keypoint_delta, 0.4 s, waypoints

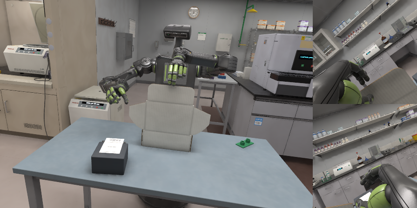R -138 277 847, 52 34 -79, -70 -36 -61, 32, tips 15 23 124, 24 70 125, 6 70 125, -9 40 66, -21 39 59. L 79 179 818, -7 84 -53, 10 54 84, 28, tips 15 -26 124, 23 -69 125, 6 -69 125, -10 -40 66, -21 -39 59. Base. Camera 1342, 2 31 95, 100 -7 0

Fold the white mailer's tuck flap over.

R500500500503502502497499497t500499500i500500500m500500501r500499500l500500500 L500517497500496494502504507t500496500i500505500m500504500r500500500l500500500 B500500500
